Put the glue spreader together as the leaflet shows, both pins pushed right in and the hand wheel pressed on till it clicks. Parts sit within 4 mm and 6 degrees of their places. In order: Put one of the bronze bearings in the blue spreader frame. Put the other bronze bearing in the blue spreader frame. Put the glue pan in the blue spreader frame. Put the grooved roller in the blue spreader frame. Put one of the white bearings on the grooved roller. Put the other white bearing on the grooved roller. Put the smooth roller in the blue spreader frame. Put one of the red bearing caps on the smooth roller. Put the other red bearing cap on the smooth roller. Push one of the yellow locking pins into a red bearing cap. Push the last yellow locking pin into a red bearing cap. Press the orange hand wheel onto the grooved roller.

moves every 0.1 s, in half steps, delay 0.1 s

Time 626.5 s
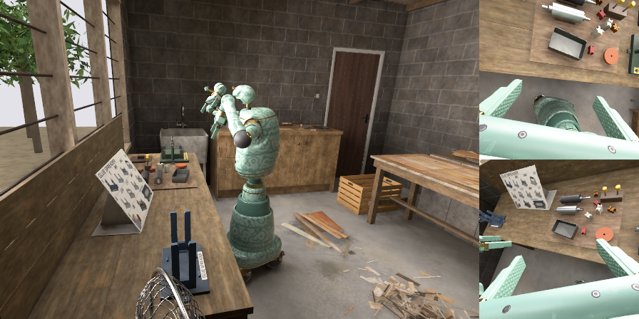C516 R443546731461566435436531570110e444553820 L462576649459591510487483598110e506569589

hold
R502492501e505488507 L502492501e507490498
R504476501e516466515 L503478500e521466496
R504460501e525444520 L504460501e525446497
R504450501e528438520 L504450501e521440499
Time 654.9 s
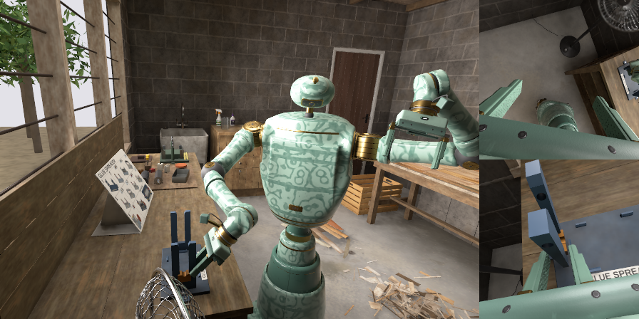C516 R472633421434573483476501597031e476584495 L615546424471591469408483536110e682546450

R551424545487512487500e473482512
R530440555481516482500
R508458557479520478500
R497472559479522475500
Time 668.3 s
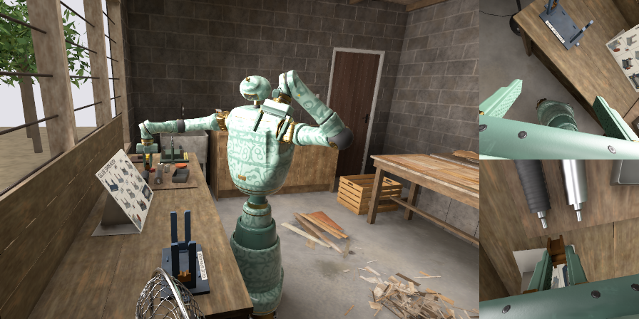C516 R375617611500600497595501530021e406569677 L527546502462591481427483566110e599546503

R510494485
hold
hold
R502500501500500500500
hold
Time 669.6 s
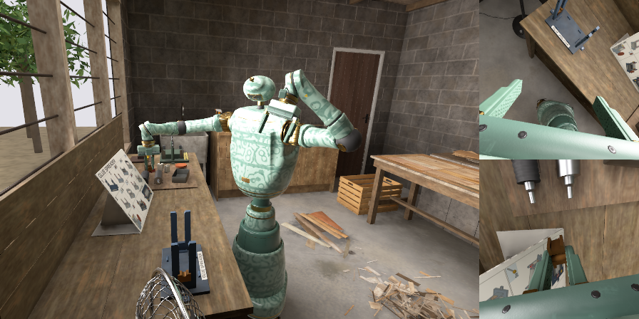C516 R382617598502600497594499534021e412569664 L532546491462591481427484566110e604546491

B521563499
B522565499
B522565499
B521563499
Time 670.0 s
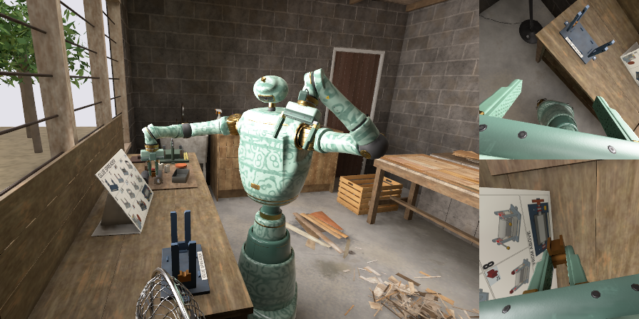C516 R396617572501600498594500534021e428569634 L546546463462591481427483566110e619546461

B520559499
B518553499
B515546499
B512537499
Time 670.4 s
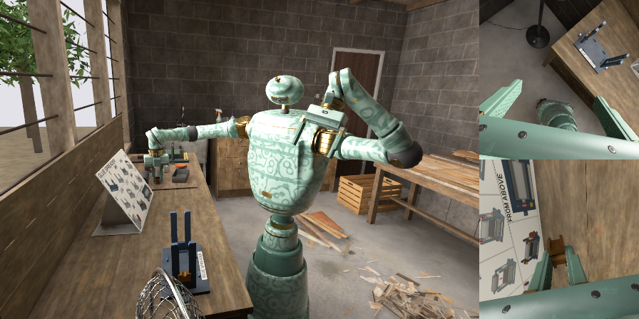C516 R407617550501600498594500534021e439569614 L557546441462591482427483567110e630546440

B509527500
B505515500
hold
hold
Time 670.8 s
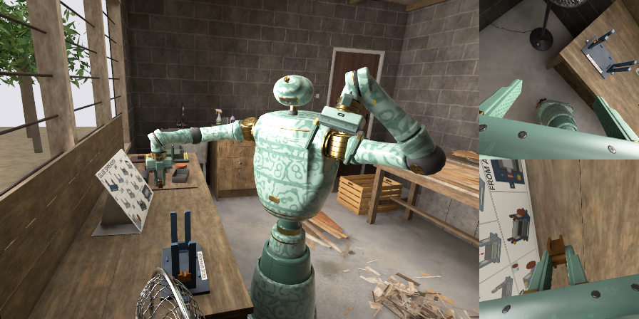C516 R412617540501600498594500534021e442569606 L562546431462591482427483567110e634546433

hold
hold
hold
hold
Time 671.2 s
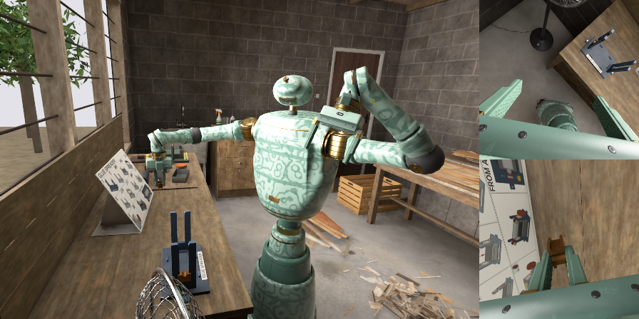C516 R412617541501600498594499534021e442569607 L561546432462591481427483567110e633546433

hold
R506496489499492502500
R514492473498484506500
R522488456497476508500
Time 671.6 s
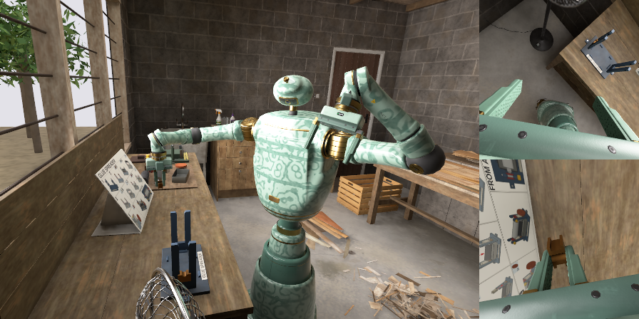C516 R412617540501600497593500537021e442570606 L561546432462591481427483567110e633546433

R525484446495470509500
R527484440496466512500
R530484437494466513500
R531484438494464511500
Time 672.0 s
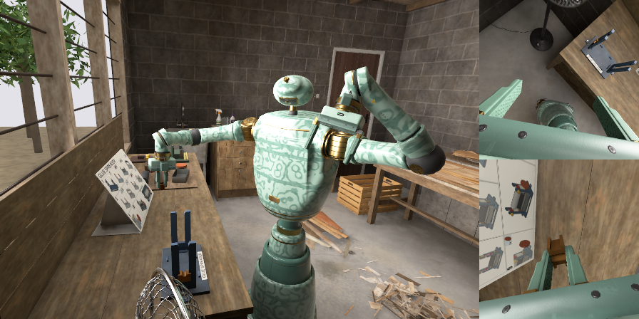C516 R418614529494600494582508556021e441571599 L561546432462591481427483567110e633546433

R531482438495464509500
R531484438497464508500
R533484437497464508500
R533484437496462505500
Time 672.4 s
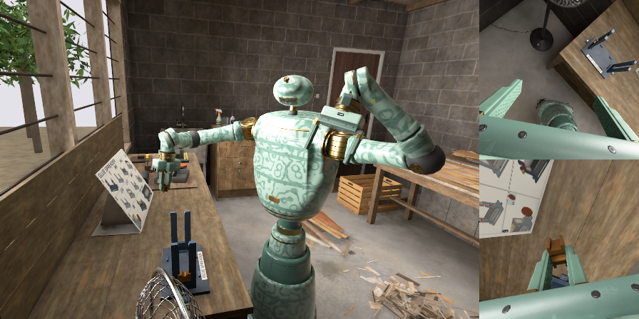C516 R424611516490599489565515575021e441572590 L561546432462591481427483567110e633546433

R534484438499462502500
R536484439501464498500
R537484437502464497500
R536482439502464494500
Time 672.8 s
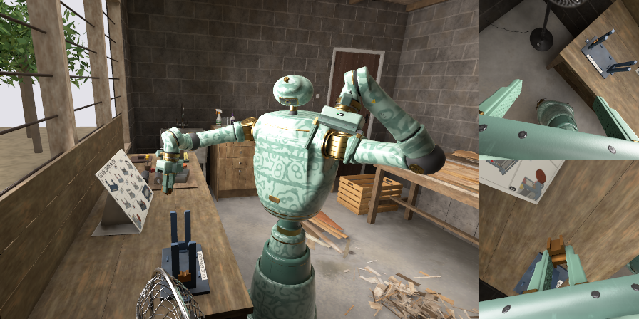C516 R432608502493599486542516589021e442572577 L561546432462591481427484567110e633546433

R536484442503464492500
R535484443505464491500
R536486445506464489500
R534484448507466488500
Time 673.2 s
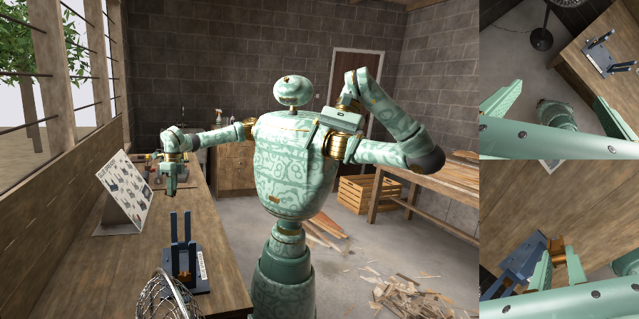C516 R439605490503599488518511598021e445570563 L561546432462591481427484567110e633546433

R533484449508468486500
R534484451508468486500
R534484451508468486500
R531486451507468488500
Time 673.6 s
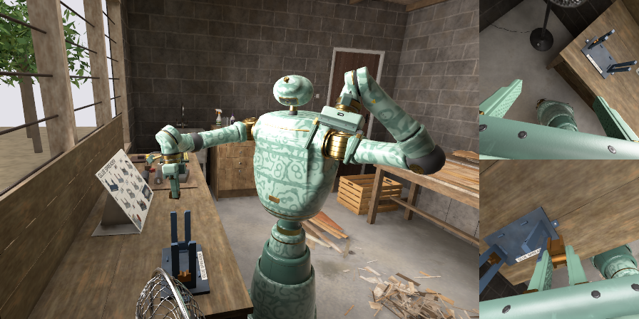C516 R445603481514599495498505600021e449567552 L561546432462591481427484567110e633546433

R529492454506470489500
R522510469505478491500
R512526484504490495500
R505522497501496498500
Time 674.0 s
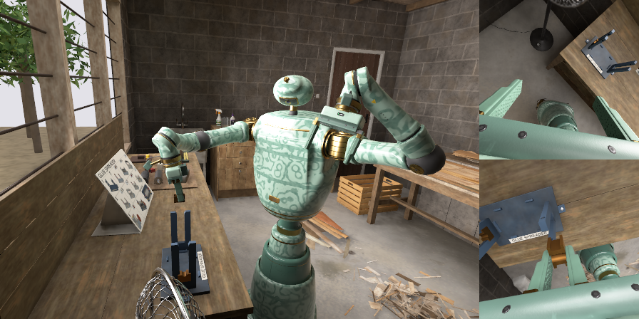C516 R451603471523597504476501597021e460563536 L561546432462591481427483567110e633546433

hold
hold
hold
R503506490499502502509
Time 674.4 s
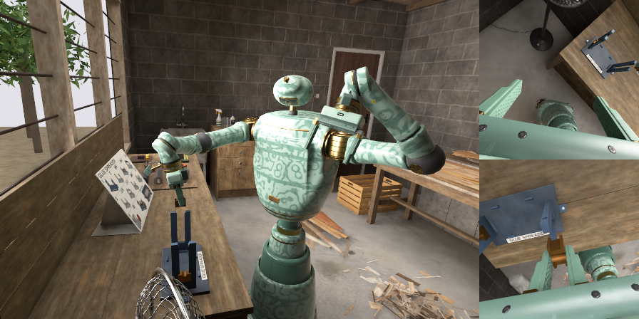C516 R452605471523597505475501597021e460564536 L561546432462591481427483567110e633546433

R504514483498502503500
R505520484
R503520490
R500524497
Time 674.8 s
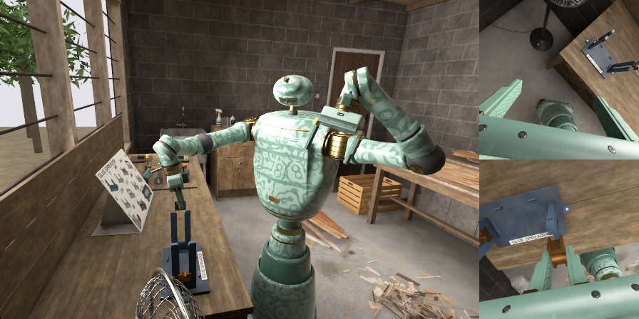C516 R453609468522598504476502597021e463565534 L561546432462591481427483567110e633546433

R500528500499500502500
R502534501498500506500
R500538500497500510500
R500530500495500519500
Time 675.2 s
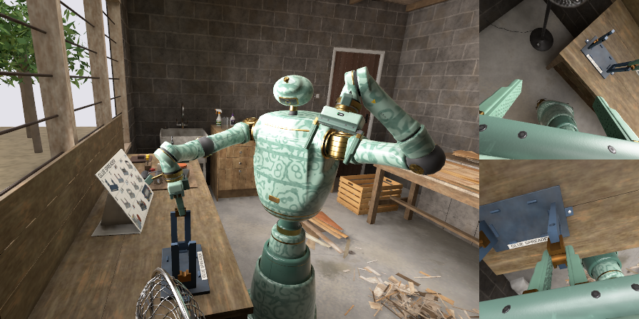C516 R452615468519598503476502597021e463570535 L561546432462591481427483567110e633546433

R500520500494500526500
R501514498492500529500
R500512497492500529500
R500512497492500529500
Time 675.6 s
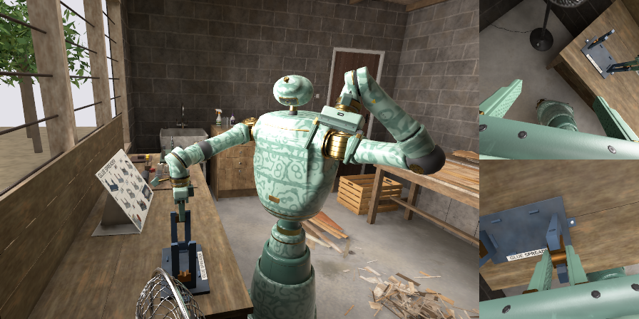C516 R452620468500600498476502597021e460574540 L561546432462591481427483567110e633546433

R500512497491500531500
R500510497491500531500
R500512497492500529500e500522510
R500510497492500529500e502522507
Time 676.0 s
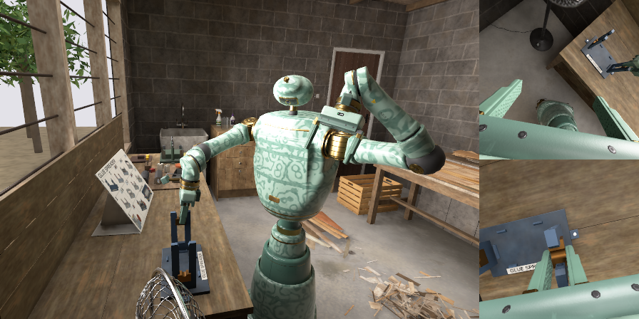C516 R452622468478597493476502597021e459578542 L561546433462591481427483567110e633546433

R500510497491500531500
R500510497491500531500
R500510497492500529500
R501510496492500529500
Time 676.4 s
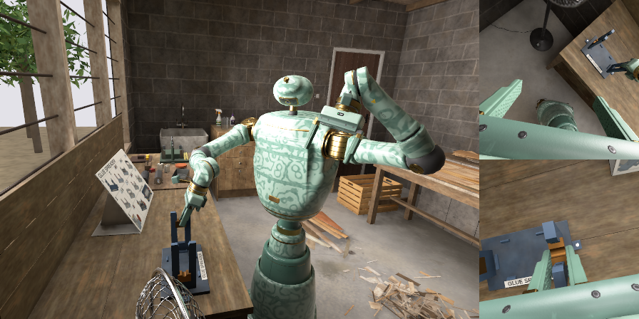C516 R451625468457590488476501597021e459582544 L561546432462591481427483567110e633546433

R501508496491500531500
R501508496491500531500
R501512496492500529500
R502534494494500521500
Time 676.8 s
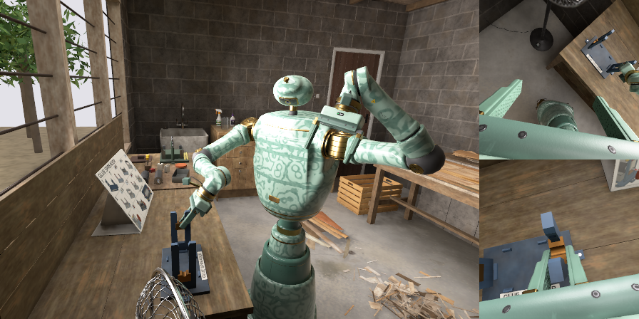C516 R451627468439577484476501597021e461585544 L561546433462591481427483567110e633546433

R502554494495500509500
R504558495498500503500
R504548495
R504534495
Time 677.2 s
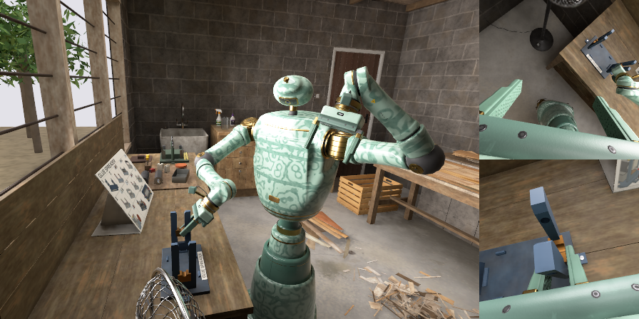C516 R451635468433572483476501597021e463588544 L561546433462591481427484567110e633546433

R502524494
R502512494
hold
hold
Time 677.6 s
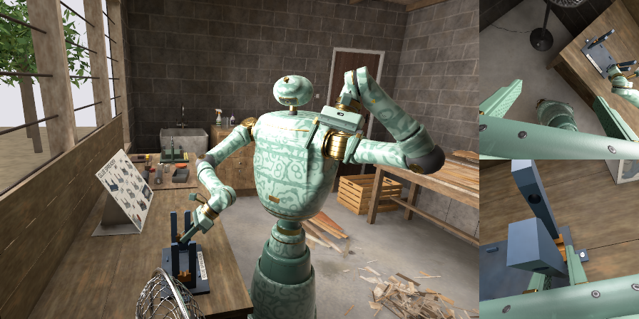C516 R451641468433572483476501597021e464590544 L561546433462591481427484567110e633546433

R502504494
R502508494
R502508494
hold
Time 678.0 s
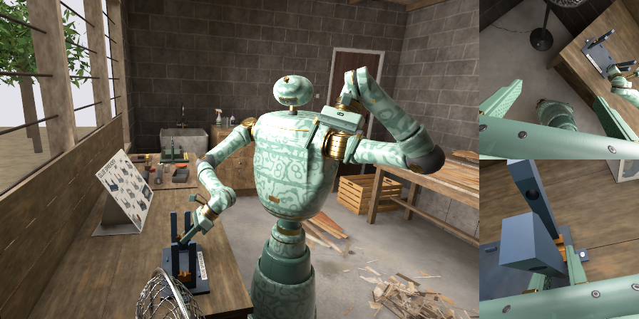C516 R451642468433572483476501597021e464591544 L561546433462591481427484567110e633546433

hold
R502498494
R501500498500500500500
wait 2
R501498498
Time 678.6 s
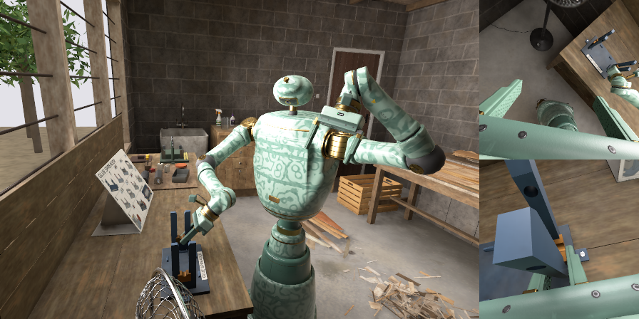C516 R451642468433572483476501597021e464591544 L561546432462591481427483567110e633546433

R500498500
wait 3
R500498500500500500515
R501498498
R502498497498500499500
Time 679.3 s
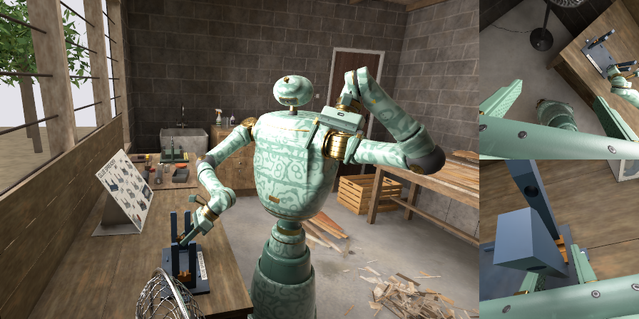C516 R451642467433572483476501597036e464591544 L561546432462591481427483567110e633546433

R501498496
hold
R510488503
R527470508
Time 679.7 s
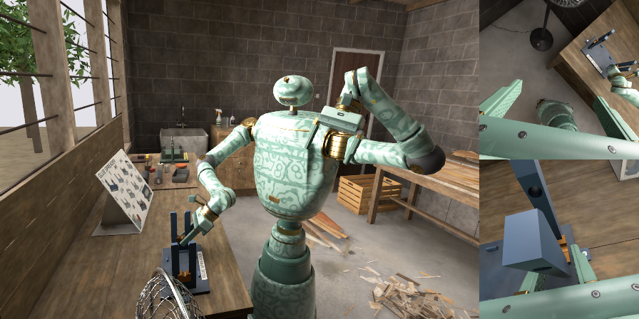C516 R452641467434573482476502597036e464591544 L561546432462591481427483567110e633546433

R547450515
R562432521498502499540
R559430542497506495540e495506509
R542436569493512492540e480502525
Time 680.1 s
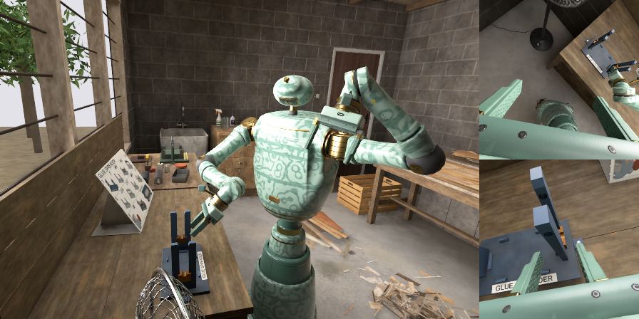C516 R461631471434573482477503597066e464591544 L561546432462591481427483567110e633546433

R513458592492520488534e452474544
R486482607490526487500e431442560
R467498615490528484500e423424574
R463504617491528483500e430428588
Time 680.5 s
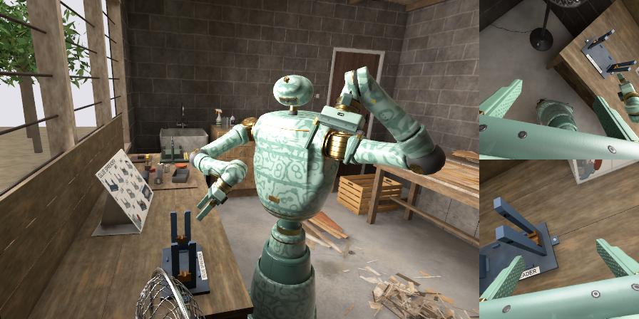C516 R462623492439578486493513599110e451582557 L561546432462591481427483567110e633546433

R463504617489530481500e446452600
R465502615489530481500
R466504616489528481500
R466504616491528483500
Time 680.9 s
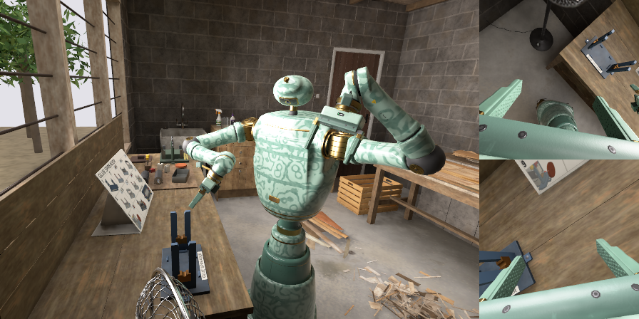C516 R455623516447584490514520597110e442576579 L561546432462591482427483567110e633546433

R465504615490530484500
R465504615491530485500e508490637
R465504615491530485500
R465504615494528485500
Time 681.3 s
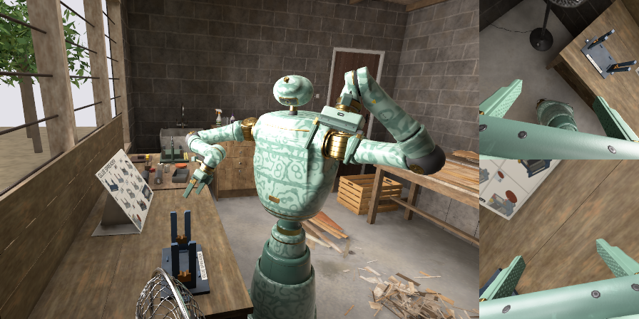C516 R447624539454589494536524590110e443573607 L561546432462591482427483567110e633546433

R465502615496530486500
R466502613494530488500
R466500613496530489500
R466500613497530490500
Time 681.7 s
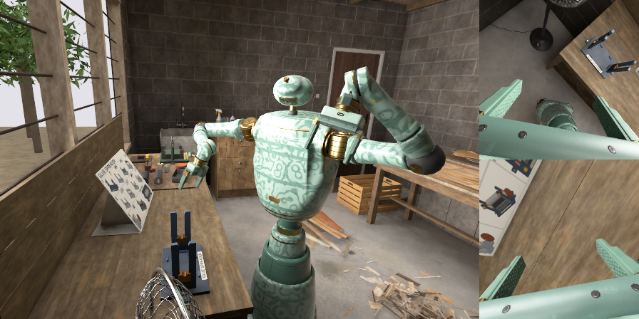C516 R441624559461592499554524581110e449565627 L561546432462591482427483567110e633546433

R466502613499530489500
R467502615499532489500
R467500615500532490500
R467500615502532491500e561458549
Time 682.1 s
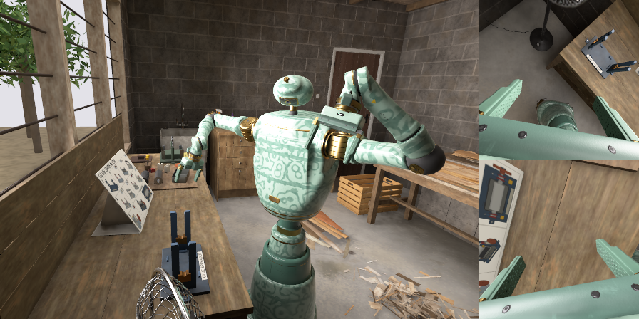C516 R432625585469595506574520565110e465549648 L561546432462591481427483567110e633546433

R467500615503532492500
R467500615506532492500
R467500615506532492500
R467500615506532492500
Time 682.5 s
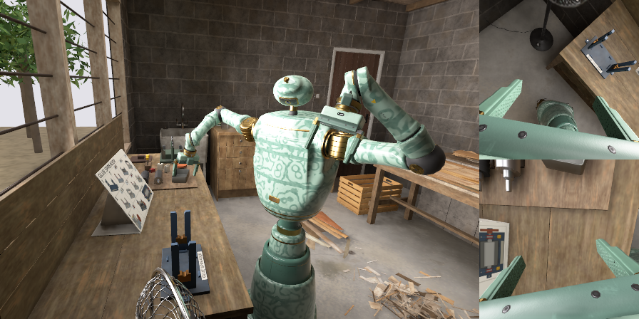C516 R425625609477596515587513547110e475542654 L561546432462591481427483567110e633546433

R469500613506532492500e523488510
R470500612508532493500e514500508
R469500613508532493500
R467498615508532493500
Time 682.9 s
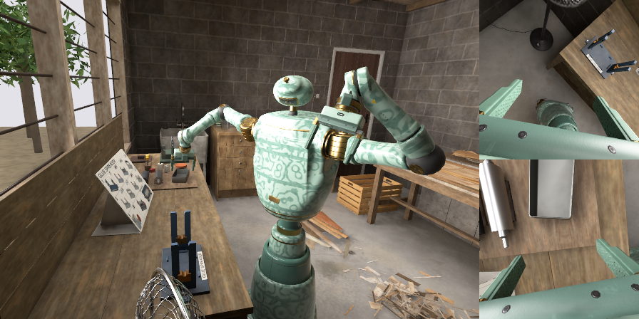C516 R418625632487596524596507525110e479541656 L561546432462591481427483567110e634546433

R470504612508532493500
R471508604508530493500
R478520579505522494500
R489532550504512495500
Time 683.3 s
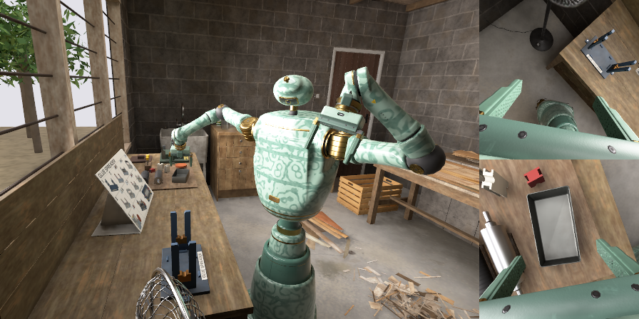C516 R412627653497596529600501505110e475542655 L561546432462591481427483567110e634546433

R497530520503504500500
R499516504
hold
hold
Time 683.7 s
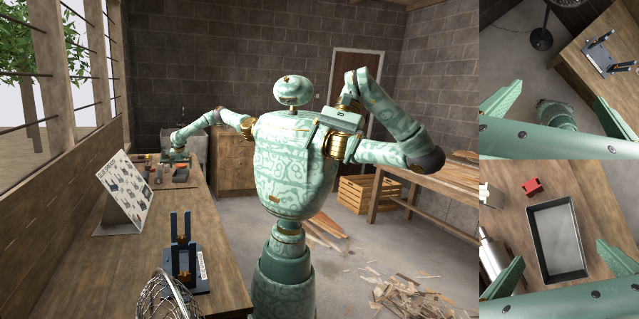C516 R411631656498595530600501503110e474544654 L561546432462591481427483567110e634546433

hold
hold
R499514514501500498500
R494530526
R495546529501500498500
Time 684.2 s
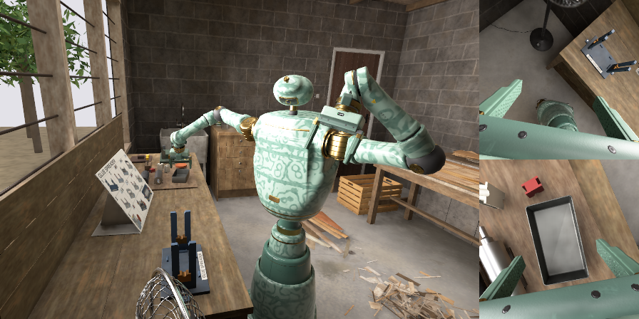C516 R411633658499595531600500503110e472545653 L561546432462591481427483567110e634546433

R495554522
R498550516
R500538510
R501528506
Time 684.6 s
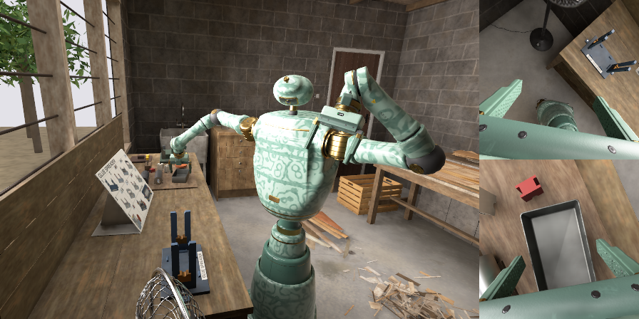C516 R410643662499595531600500503110e468549650 L561546432462591481427483567110e634546433

R500524503
R500516503
hold
hold
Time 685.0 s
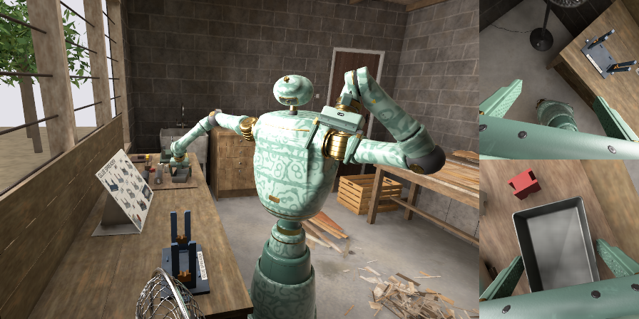C516 R410648663499595531600500503110e467551649 L561546432462591481427483567110e634546433

R501498498500498500460
R501498498500498500460
R500498500500500500460
R500500500500500500490
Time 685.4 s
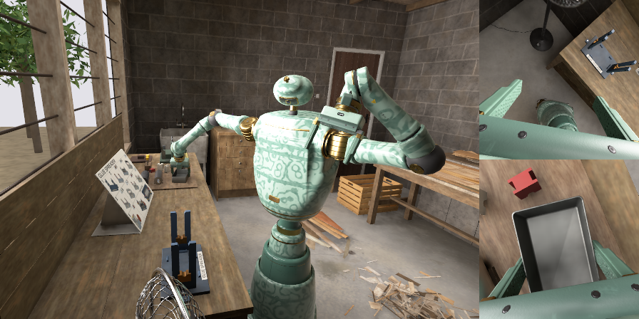C516 R410647662499595531600500504089e467550649 L561546432462591481427483567110e634546433

R500500500500500500490
R500500500500500500490
hold
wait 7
R502478501e513496510
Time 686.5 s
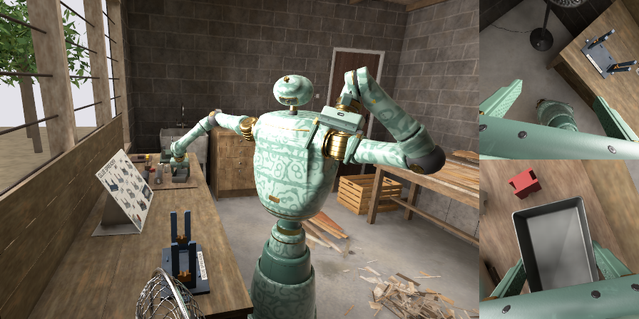C516 R410647662499595531600500504090e467551649 L561546432462591481427483567110e634546433

R501452498
R502422494500498500500
R502406481500494500500
R504422457497482500500
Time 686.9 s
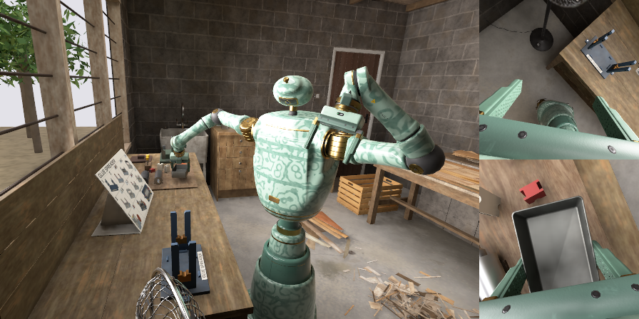C516 R410634661498595531600500506090e473545653 L561546432462591481427483567110e633546433

R504448431496470499500
R505472417496462499500
R506484413496462502500
R505492410496462502500e505504504
